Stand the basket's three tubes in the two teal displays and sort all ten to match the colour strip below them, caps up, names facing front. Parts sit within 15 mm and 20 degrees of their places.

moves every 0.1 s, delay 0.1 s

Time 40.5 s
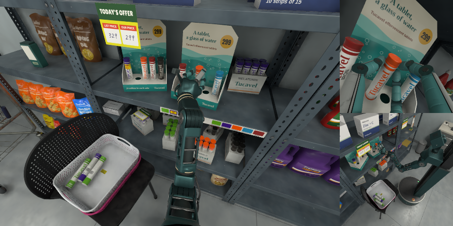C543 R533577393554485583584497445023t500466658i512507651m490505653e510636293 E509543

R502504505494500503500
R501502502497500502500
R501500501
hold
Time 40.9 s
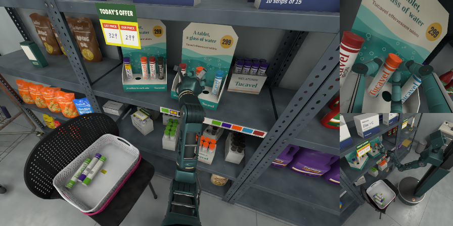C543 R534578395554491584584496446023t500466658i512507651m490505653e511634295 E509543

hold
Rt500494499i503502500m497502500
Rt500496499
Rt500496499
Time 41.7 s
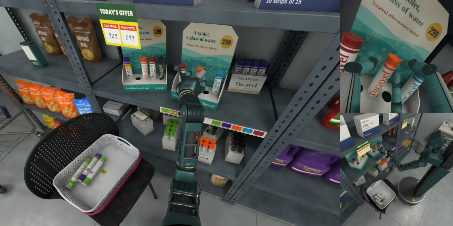C543 R534578395554491584584497446037t500457655i517510651m485508652e511634296 E509543

Rt500501498
Rt500503498
hold
hold
R495501492
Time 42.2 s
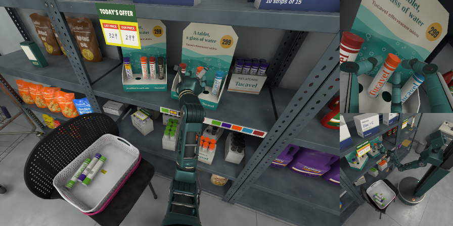C543 R534578395554491584584497446037t500459653i519511652m485509653e511634296 E509543

R490502484
R489502478500499500500
R494501476499498500500
R513500478498494502500
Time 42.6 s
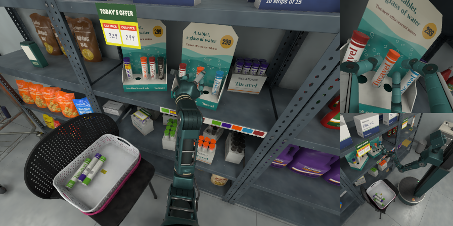C543 R530579386552492585585496447037t500459653i519511652m485509653e509638291 E509543

R533499481497490504500
R542498483497488504500
R540498485497489504500
R530499488498492503500
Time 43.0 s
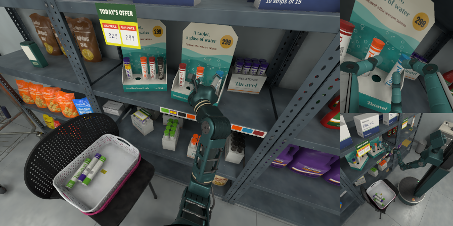C543 R545579379539498592592499461037t500459653i519511652m485509653e524636288 E509543

R520499492499494502500
R510499497499497501500
hold
R500500500
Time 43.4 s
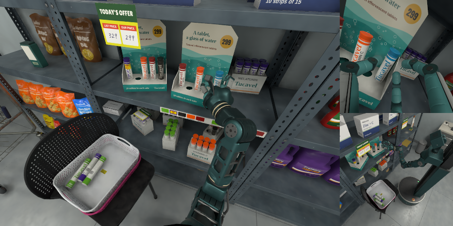C543 R550579377534500594594501466037t500459653i519511652m485509653e529635287 E509543

hold
R500500501
R501500505500503500500
R501500509500506500500
R501499512499508500500
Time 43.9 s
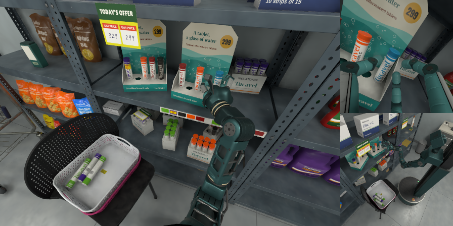C543 R551579378537500593593500463037t500459653i519511652m485509653e529635288 E509543

R502499513499508500500
R503500512500506500500
R505500512500503500500
R506500511
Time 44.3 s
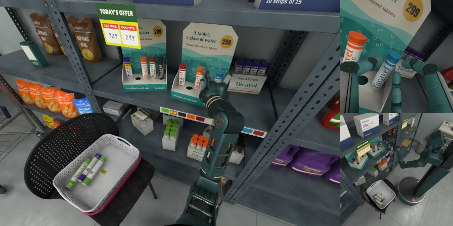C543 R552579383546501589589500454037t500459653i519511652m485509653e526634291 E509543

R505500510
R503500506
hold
hold
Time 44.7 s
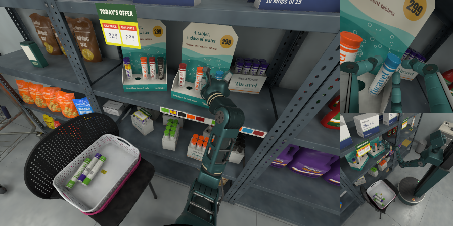C543 R554579387546501589589500454037t500459653i519511652m485509653e527632293 E509543

hold
Rt500504502i497498500m503498500
Rt500506501
Rt500506501i497498500m504498500
Rt500506501i497498500
Rt500506501m504498499
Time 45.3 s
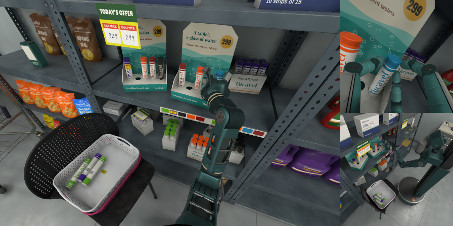C543 R554579387546501589589500454029t500464654i516509652m487507653e527632293 E509543

Rt500506501i496498500m505497499
Rt500506501
Rt500507500i495497499m506497497
Rt500508499i495497498
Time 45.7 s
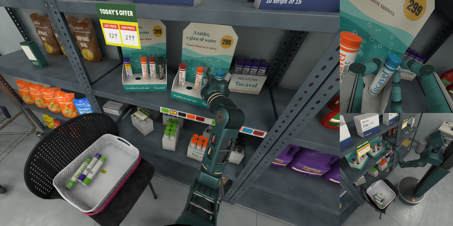C543 R554579387546501589589500454027t500465657i515509654m488507654e527632293 E509543

Ri494497497
hold
hold
R498499497503500498500
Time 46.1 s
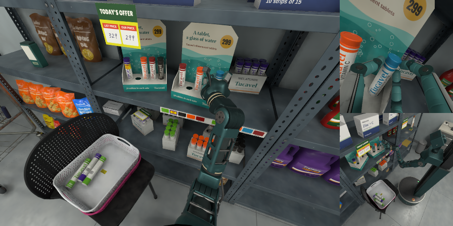C543 R554579387546501589589500454025t500465657i514508653m489506653e527632293 E509543

R495498494507500495500
R493497491510500493500
R493494489512500493500
R495484489509500495500
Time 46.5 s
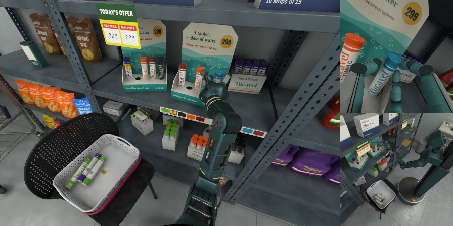C543 R552577384545488588589498454025t500465657i513508653m490506653e524637287 E509543

R495474491506500497500
R492472495503497498500
R487476500501493498500
R483486506500489498500
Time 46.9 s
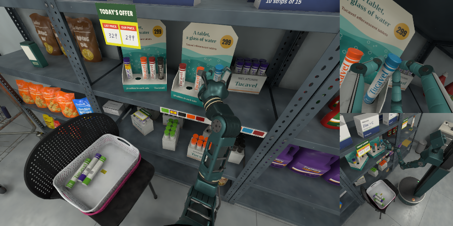C543 R549567381542479588590498457025t500465657i513508653m490506653e526634291 E509543

R482496511499486498500
R488505510499489498500
R495509507500494499500
R498508503
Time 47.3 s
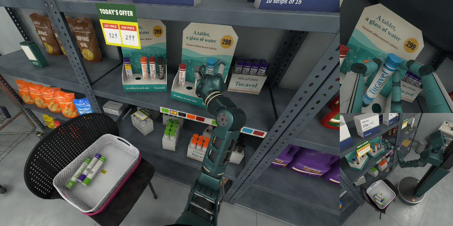C543 R542566384527479594596495471025t500465657i513508653m490506652e527632292 E509543

hold
hold
hold
R501499500501501499500
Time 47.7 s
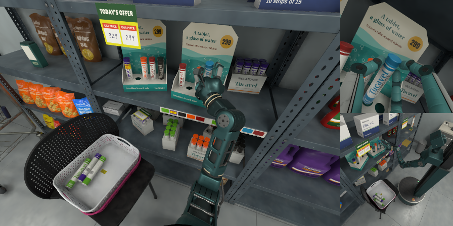C543 R542568385526479594596495473025t500465657i513508653m490506652e527633292 E509543

R501500500502502498500
R500502500
R500502500
R500503501
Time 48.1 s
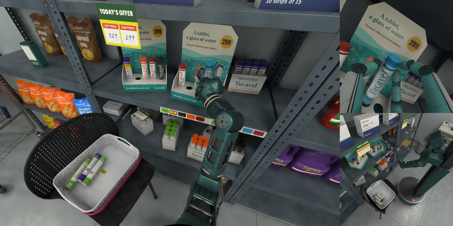C543 R542568385527477594596494471025t500465657i513508653m490506652e526634291 E509543

R501504501
R500503500
R500502500
R499502499
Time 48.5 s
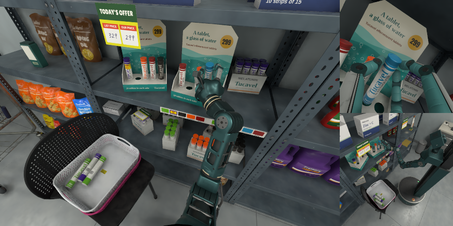C543 R542569385527477594596494471025t500465657i513508653m490506652e526634290 E509543

R499503498
R500504499
R501506501
hold
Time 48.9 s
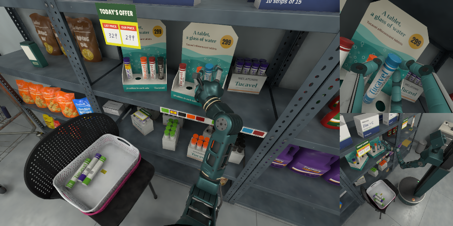C543 R542571385527477594596494471025t500465657i513508653m490506652e525635289 E509543

hold
hold
R502506504497500502500
R504513508495500503500
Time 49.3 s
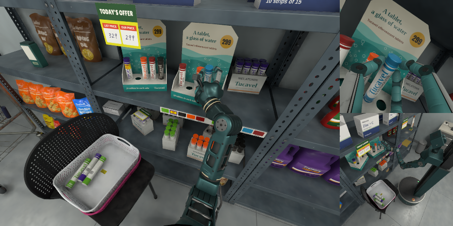C543 R542572386527477594596494471025t500465657i513508653m490506652e525635289 E509543

R504514509494500503500
R503512507494500503500
R502506504
hold
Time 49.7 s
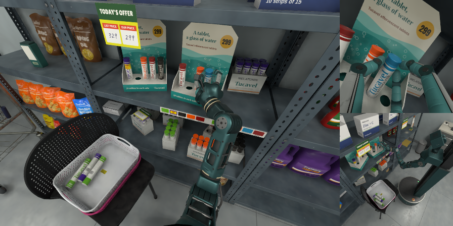C543 R544578389528486595596496472025t500465657i513508653m490506652e525635290 E509543

hold
hold
Rt500494499i503502500m497502500
Rt500496499
Rt500496499m497502500
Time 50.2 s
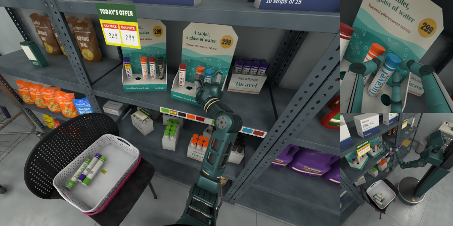C543 R544578389528487595596496472028t500462657i514508653m489506652e526634290 E509543

Rt500494499i503502500m497502500
Rt500495500i503502500m497502500
Rt500497501i504502500m496502500
Rt500500501i504502500m496502500
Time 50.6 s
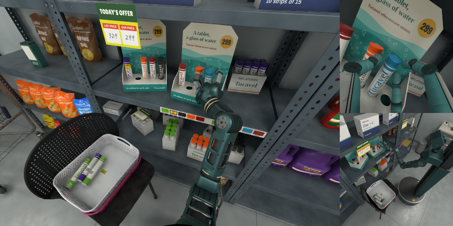C543 R544578389528487595596496472038t500457656i518510653m485509652e526634290 E509543

Rt500501501
Rt500501500
hold
hold
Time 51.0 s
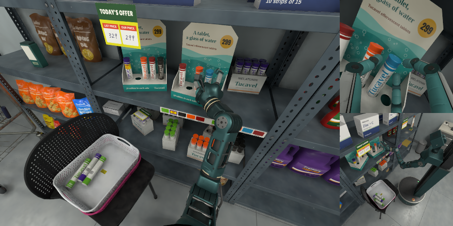C543 R544578389528487595596496472042t500458657i521512653m482511652e526634290 E509543

R497502490
R493503481
R487503478499500500500t500501499
R480502483498499501500t500504498
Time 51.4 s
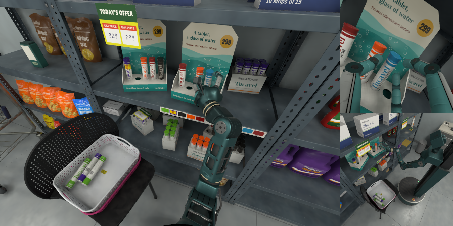C543 R542579384528487595596496472042t500458657i521512653m482511652e525637287 E509543

R469501502496497502500t500504498i501500500
R461499520495496503500t500505498
R459498528495496504500t500505498
R461498527495496504500
